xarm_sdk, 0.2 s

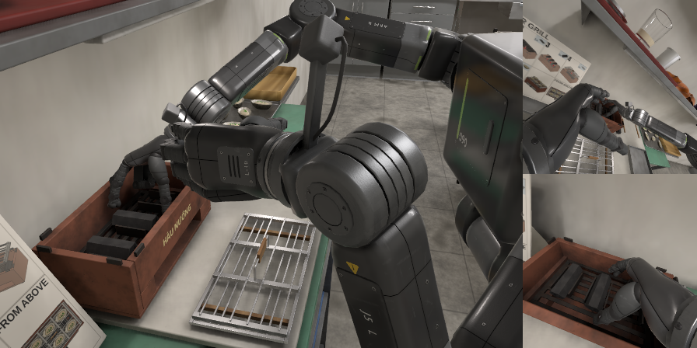R 653 -4 959, 9 44 -89, 98 -19 0, 91, tips 15 -6 124, 24 99 126, 7 100 125, -10 41 66, -22 39 60. L 447 202 1202, 8 -97 -23, -99 -10 8, 96, tips 15 12 123, 21 -106 124, 4 -106 125, -13 -107 122, -28 -104 102. Base. Camera 378 652 1397, 6 -87 -49, -100 -7 -1
right.set_servo_cartesian([652.8, -4.0, 958.7, 179.9, -26.6, 79.0])
right.set_gripper_position(802)
right.move_thumb(15.2, -6.1, 124.4)
right.move_index(23.9, 99.5, 125.8)
right.move_middle(6.7, 99.5, 125.4)
right.move_ring(-9.7, 40.7, 65.8)
right.move_little(-21.7, 39.2, 59.7)
left.set_servo_cartesian([447.4, 201.6, 1202.4, 161.9, -75.9, -66.6])
left.set_gripper_position(850)
left.move_thumb(15.0, 12.0, 123.1)
left.move_index(21.1, -105.7, 124.2)
left.move_middle(4.0, -106.2, 125.3)
left.move_ring(-12.6, -106.9, 121.5)
left.move_little(-28.2, -104.4, 102.2)
base.move(0.0, 0.0, 0.0)

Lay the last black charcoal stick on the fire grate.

right.set_servo_cartesian([640.4, -39.6, 991.0, 179.8, -22.5, 79.3])
right.set_gripper_position(809)
right.move_thumb(15.3, -6.2, 124.3)
right.move_middle(6.7, 99.7, 125.4)
right.move_ring(-9.8, 40.8, 65.6)
right.move_little(-21.5, 39.2, 59.7)
left.set_servo_cartesian([447.1, 201.5, 1202.6, 162.1, -75.8, -66.8])
